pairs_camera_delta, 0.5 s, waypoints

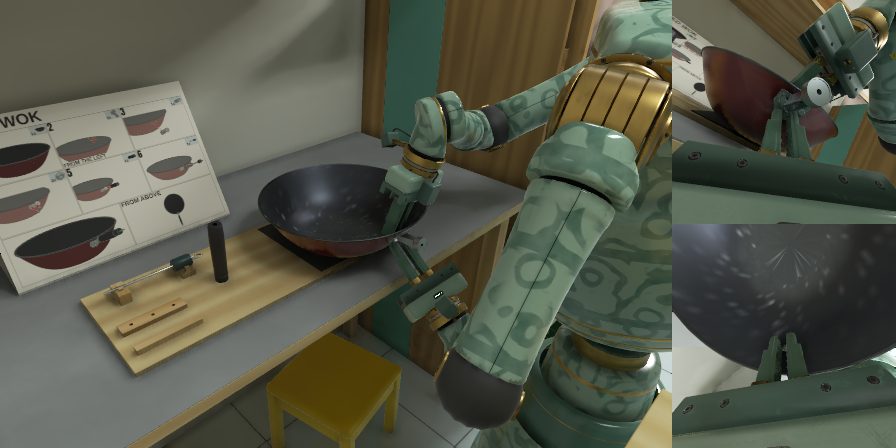R 99 8 886, -31 83 47, 63 -19 75, 9. L 113 41 886, -53 -80 27, 85 -49 21, 8. Base. Camera 537, 1 -87 -50

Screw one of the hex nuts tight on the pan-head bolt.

R: position x=+0 y=+0 z=+0 rotation rx=+0.0 ry=+0.0 rz=+0.0 grip=-3 | L: position x=-4 y=+1 z=-3 rotation rx=-26.4 ry=-39.5 rz=+13.2 grip=-8 | base forward=+0 left=+0 turn_left=+0.0
